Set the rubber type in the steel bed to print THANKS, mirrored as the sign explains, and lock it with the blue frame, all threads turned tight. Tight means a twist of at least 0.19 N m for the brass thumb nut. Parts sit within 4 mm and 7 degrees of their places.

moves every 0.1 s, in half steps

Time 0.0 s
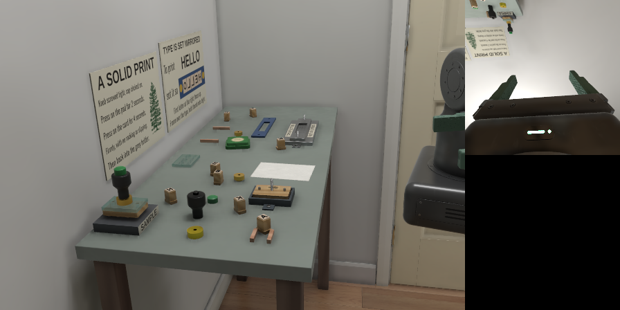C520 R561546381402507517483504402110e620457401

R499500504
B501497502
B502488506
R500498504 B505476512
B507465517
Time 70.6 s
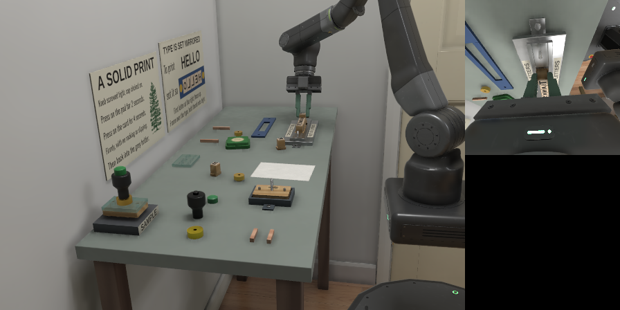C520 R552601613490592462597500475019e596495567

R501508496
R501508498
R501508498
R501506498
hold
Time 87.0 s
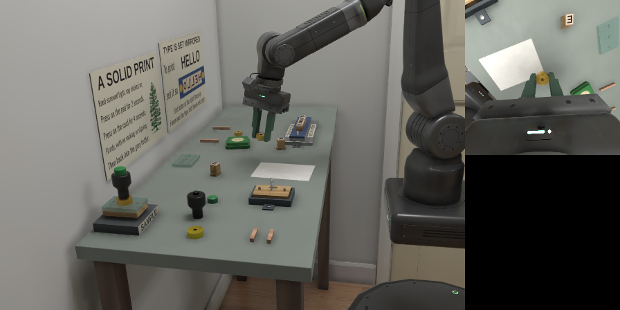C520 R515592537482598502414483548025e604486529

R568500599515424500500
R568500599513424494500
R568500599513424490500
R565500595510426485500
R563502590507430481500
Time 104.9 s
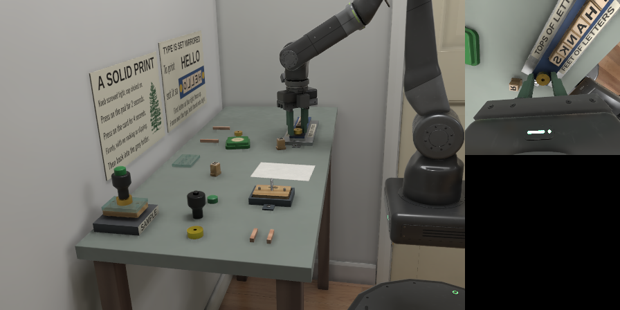C520 R543603578500600500588500547034e604487540

R501498498500400500500
R500498500500398500500
R500500500500398500500
R502500501500398500500
R503500499500398500500
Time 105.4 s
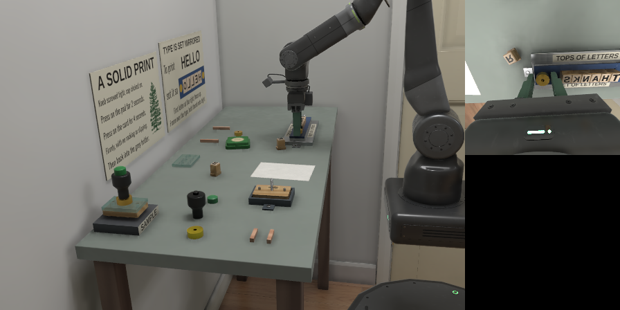C520 R543603578500600500511500599034e604487540

R501498498500398500500
R500498500500398500500
R500500500500398500500
R503500499500398500500
R503498499500398500500
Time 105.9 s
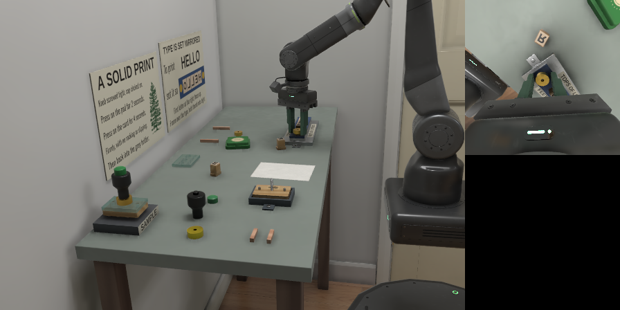C520 R543603578500600500424500564034e604487540

R500498500500398500500
R500500500500400500500
R501500498500400500500
R503500499499398502500
R502498501499398502500
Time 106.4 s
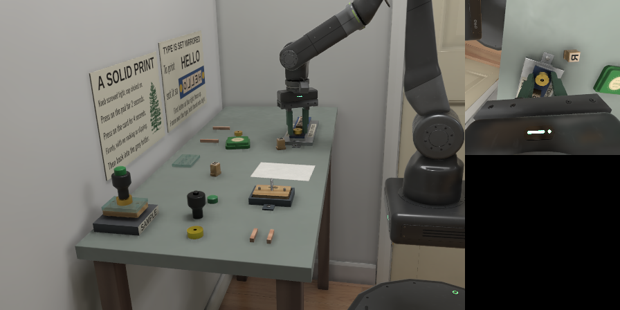C520 R543603578500600500404500473034e604487540

R500498500502400501500
R500500500502408501500
R501500498500420500487
R500500500500446500500
R500500500500472500500
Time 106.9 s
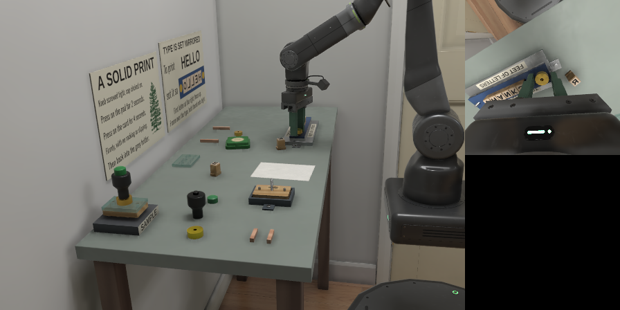C520 R543604579500600500444500417027e604487540

R502498501500488500500
R501498498
hold
R501498498500500500493
R501498498500500500504
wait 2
R501498498500508500500
R501498498500520500500
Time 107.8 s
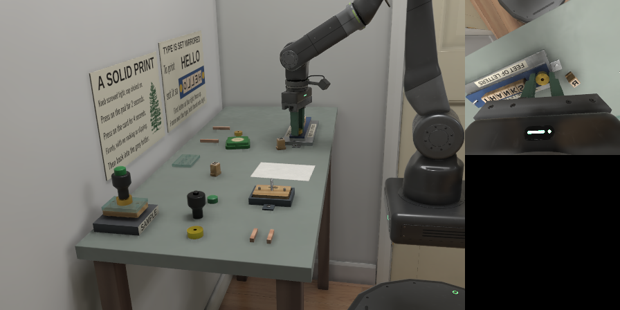C520 R543604579500600500445500417026e604487540

R501498498500544500500
R501498498500570500500
R501498498500588500500
R501498498500598500500
R501498498500604500500
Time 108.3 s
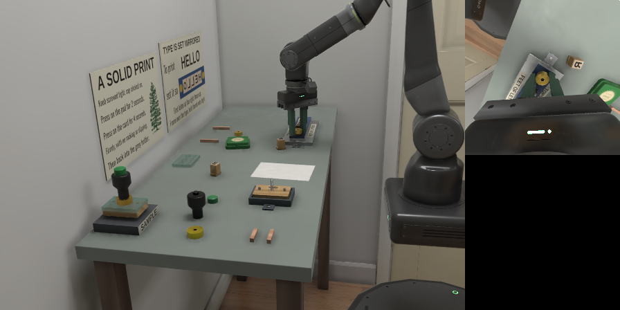C520 R543604579500600500408500460026e604487540

R499498497500604500500
R499498497500604500500
R499498497500604500500
R499498497500604500500
R499498497500602500500
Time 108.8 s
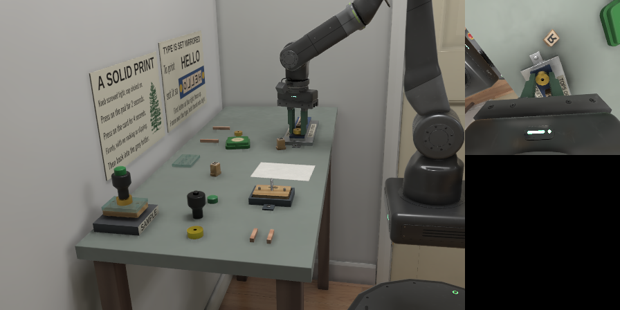C520 R543604579500600500416500554026e604487540

R499498497500602500500
R499498497500604500500
R498498499500604500500
R498498499500604500500
R498498499500604500500
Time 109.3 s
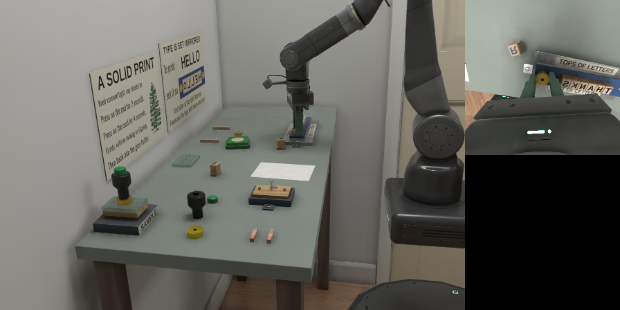C520 R543604578500600500507500600026e604487540

R498498499500604500500
R498498499500604500500
R498498499502602501500
R498498499502602501500
R498498499500604500500
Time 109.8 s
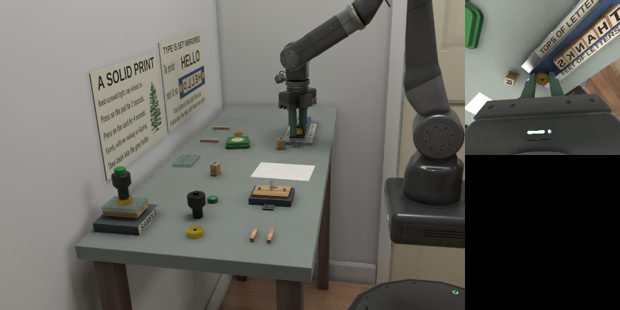C520 R543604578500600500581500558026e604487540

R498498499500604500500
R498498499500604500500
R500498500500604500500
R500498500500602500500
R500498500500602500500
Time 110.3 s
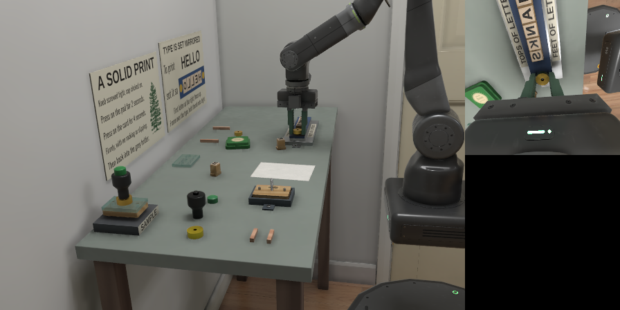C520 R543604578500600500590500456026e604487540

R500498500500602500500
R500498500500602500500
R500498500500600500500
R500498500500594500500
R500498500500580500510
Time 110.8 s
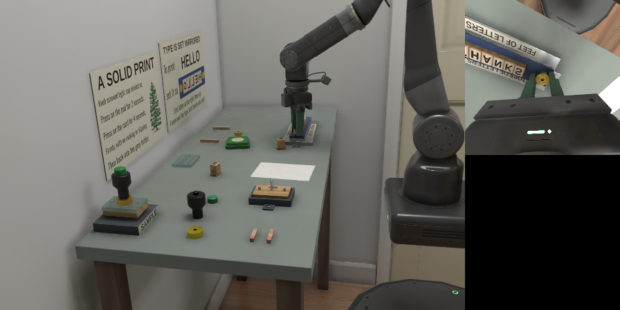C520 R543604578500600500516500401026e604487540

R501498498500554500508
R501498498500528500500
R501498498500512500500
hold
hold
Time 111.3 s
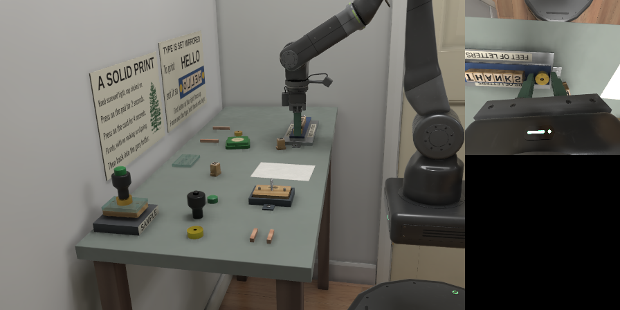C520 R543604578500600500488500401034e604487540

hold
hold
R500500500500492500500
R500500500500480500500
R502500501500456500500
R503498499500430500500
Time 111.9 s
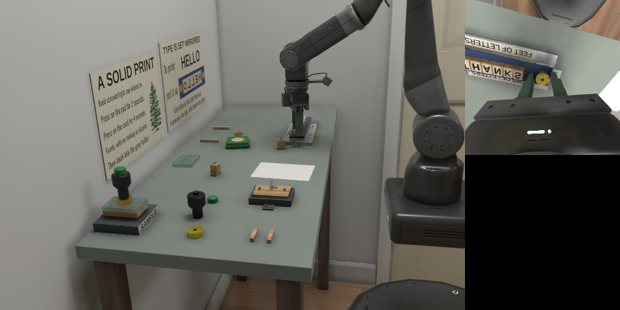C520 R543604578500600500514500401034e604487540

R501498498500412500500
R500500500500404500500
R500500500500400500500
R500500500500398500500
R501498498500398500500
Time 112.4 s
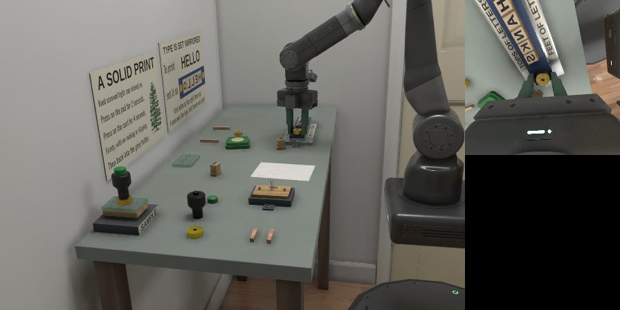C520 R543604578500600500588500452034e604487540

R503498499500398500500
R502500501500398500500
R500500500500398500500
R500500500500398500500
R501498498500398500500
